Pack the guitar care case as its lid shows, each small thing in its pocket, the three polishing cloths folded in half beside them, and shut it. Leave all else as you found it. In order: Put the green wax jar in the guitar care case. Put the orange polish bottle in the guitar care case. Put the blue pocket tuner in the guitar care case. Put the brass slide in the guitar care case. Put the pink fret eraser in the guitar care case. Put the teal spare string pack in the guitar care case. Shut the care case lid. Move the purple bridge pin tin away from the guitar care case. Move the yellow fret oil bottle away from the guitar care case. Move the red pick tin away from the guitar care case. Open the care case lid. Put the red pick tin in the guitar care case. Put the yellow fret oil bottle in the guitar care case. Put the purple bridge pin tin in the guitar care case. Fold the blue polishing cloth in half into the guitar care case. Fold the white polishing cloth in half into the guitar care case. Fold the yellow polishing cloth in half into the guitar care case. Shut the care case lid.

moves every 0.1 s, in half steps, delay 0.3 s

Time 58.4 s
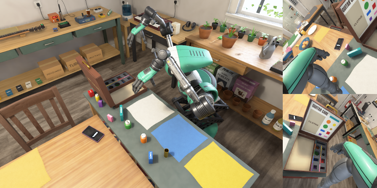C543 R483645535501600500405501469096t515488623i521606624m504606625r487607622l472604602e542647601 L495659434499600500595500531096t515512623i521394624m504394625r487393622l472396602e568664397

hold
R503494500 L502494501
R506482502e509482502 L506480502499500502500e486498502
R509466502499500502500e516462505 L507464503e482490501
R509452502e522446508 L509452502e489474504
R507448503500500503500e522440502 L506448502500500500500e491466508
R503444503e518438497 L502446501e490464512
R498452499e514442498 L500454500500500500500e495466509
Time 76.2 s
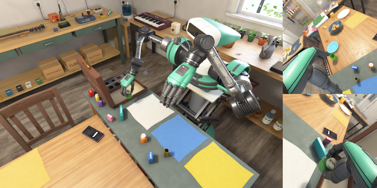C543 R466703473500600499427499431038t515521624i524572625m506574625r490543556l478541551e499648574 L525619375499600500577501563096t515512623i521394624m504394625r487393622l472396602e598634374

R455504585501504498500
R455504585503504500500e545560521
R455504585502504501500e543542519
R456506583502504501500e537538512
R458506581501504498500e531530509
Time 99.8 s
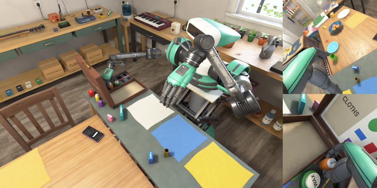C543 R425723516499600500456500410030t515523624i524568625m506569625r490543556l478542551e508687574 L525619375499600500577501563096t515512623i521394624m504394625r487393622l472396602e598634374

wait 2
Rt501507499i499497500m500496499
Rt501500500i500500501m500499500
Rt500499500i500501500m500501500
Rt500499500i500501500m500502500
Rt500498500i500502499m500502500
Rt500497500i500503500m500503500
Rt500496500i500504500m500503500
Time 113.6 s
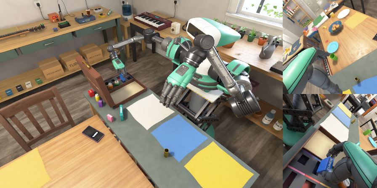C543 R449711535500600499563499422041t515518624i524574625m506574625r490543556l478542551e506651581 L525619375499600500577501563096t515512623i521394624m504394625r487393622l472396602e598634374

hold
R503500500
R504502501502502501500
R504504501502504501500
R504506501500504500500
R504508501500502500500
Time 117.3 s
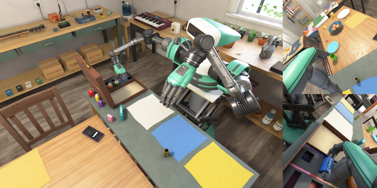C543 R450722535499600501562501421049t515513624i524577625m506577625r490543556l478542551e506652581 L525619375499600500577501563096t515512623i521394624m504394625r487393622l472396602e598634374

Rr500498505l500499503
Rr500500504l501498503
Rr500501503l501498503
Rr500500502
Rr500500502
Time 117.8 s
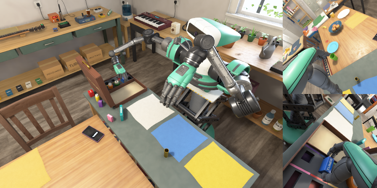C543 R450722535499600501562501421052t515513624i524580625m506580625r490540562l478540555e506652581 L525619375499600500577501563096t515512623i521394624m504394625r487393622l472396602e598634374

R501494498r500500502l500501501
R503486500r500500501
R503470500l500501501
R501454498
R505442491500502500500
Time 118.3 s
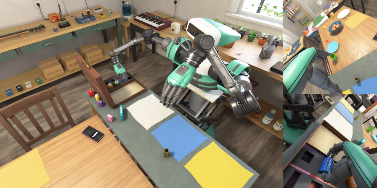C543 R450721535499600501562501421052t515513624i524580625m506580625r490541566l479538558e506652581 L525619375499600500577501563096t515512623i521394624m504394625r487393622l472396602e598634374

R512436479500504500500
R521444461500508500500
R530462440500510500500t500501500i500499500
R536478424498512499500t500505500i500495500m500496500
R539490416498514499500t500502500i500499500m500500501
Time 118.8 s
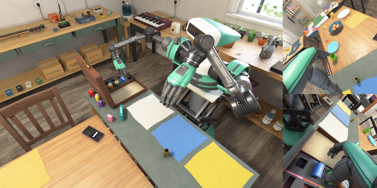C543 R452706530499600501559501419052t515513624i524580625m506580625r490541566l479539559e508648583 L525619375499600500577501563096t515512623i521394624m504394625r487393622l472396602e598634374

R543494411498514499500t500506500i500498500m500498500r500500499
R544496410498514499500t500502500i500498500m500498500r500499500
R544496410499516502500t500503500
R544496410499516502500t501507499i500495499m500495499r500500498l500500499
R543496409497514500500t500502500i500499500m500499500r500501500l500500501
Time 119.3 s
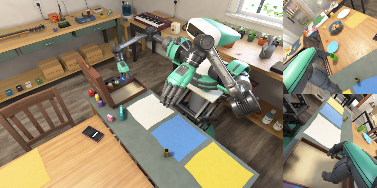C543 R463703508500600501549501413044t515518624i524577625m506577625r490540566l479539559e508648583 L525619375499600500577501563096t515512623i521394624m504394625r487393622l472396602e598634374

R541496410498514499500t500499500r500500501l500500501
R543496411498516499500
R544496410497516500500
R543496409497514500500
R543496409500514500500t500499500
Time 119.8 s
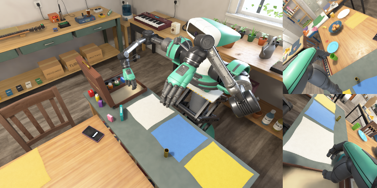C543 R475702483500600501536501407040t515520624i524575625m506575625r490540566l478539560e502655578 L525619375499600500577501563096t515512623i521394624m504394625r487393622l472396602e598634374

R543496409500514500500e459540439
R541498407497514500500
R540498409497514500500
R540500409500512500500
R540502409499512502500
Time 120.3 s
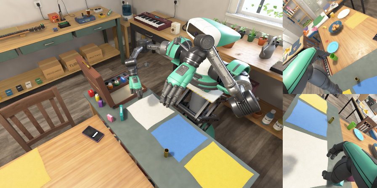C543 R487702458500600500524500403041t515518624i524575625m506575625r490540566l478539560e491666562 L525619375499600500577501563096t515512623i521394624m504394625r487393622l472396602e598634374

R541502407499512502500
R540502409498512499500
R538500408498510499500
R538502408499510502500
R541502407499512502500e502504404
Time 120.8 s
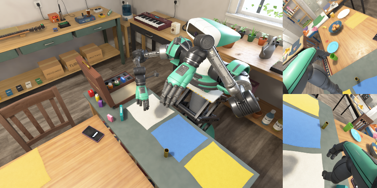C543 R498702433501600500513500401042t515518624i524575625m506575625r490540566l478539560e484675537 L525619375499600500577501563096t515512623i521394624m504394625r487393622l472396602e598634374

R540502409499512502500e508498407
R538502408497512500500e514498406
R540504409498512499500
R538502408500510500500
R538502408500510500500
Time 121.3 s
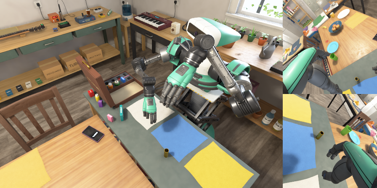C543 R508703408500600500503500400042t515518624i524575625m506575625r490540566l478539560e486676511 L525619375499600500577501563096t515512623i521394624m504394625r487393622l472396602e598634374

R539504410497512500500
R538512415497510500500
R534520419499508502500
R527530432500506500500
R519534451498504499500
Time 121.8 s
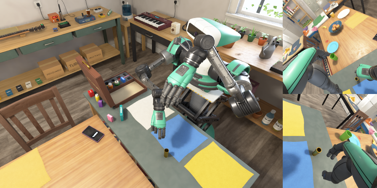C543 R519704384500600500493500400042t515518624i524575625m506575625r490540566l478539560e496675487 L525619375499600500577501563096t515512623i521394624m504394625r487393622l472396602e598634374

R509532469497504500500
R505524484
R501512493
R500504497500500500500
hold
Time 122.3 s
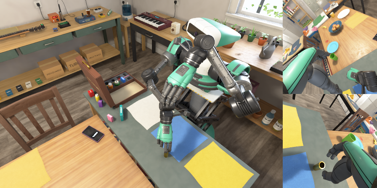C543 R524712371500600500489500401042t515518624i524575625m506575625r490540566l478539560e504676477 L525619375499600500577501563096t515512623i521394624m504394625r487393622l472396602e598634374

hold
hold
R500504503
R500510503
R502518501
R502526501e500506503
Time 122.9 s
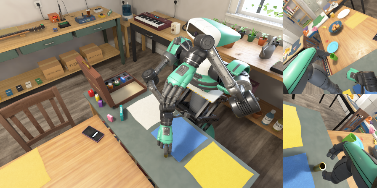C543 R524713371500600500489500401042t515518624i524575625m506575625r490540566l478539560e505676476 L525619375499600500577501563096t515512623i521394624m504394625r487393622l472396602e598634374

R502532501e499508504
R502532501
R502530501
R500524500
R500516500
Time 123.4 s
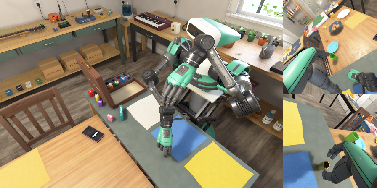C543 R524719371500600500489500401042t515518624i524575625m506575625r490540566l478539560e505678477 L525619375499600500577501563096t515512623i521394624m504394625r487393622l472396602e598634374

R500508500
R500504500
hold
hold
hold
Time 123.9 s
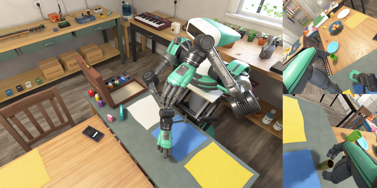C543 R524724371500600500489500401042t515518624i524575625m506575625r490540566l478539560e505680478 L525619375499600500577501563096t515512623i521394624m504394625r487393622l472396602e598634374

Rt500505500i500495500m500495500
hold
Ri500495500m500495500
Rt500504500i500495500m500495500
Rt500504500i500495500m500495500
Rt500504500i500495500m500495500
Rt500504500i500495500m500495500
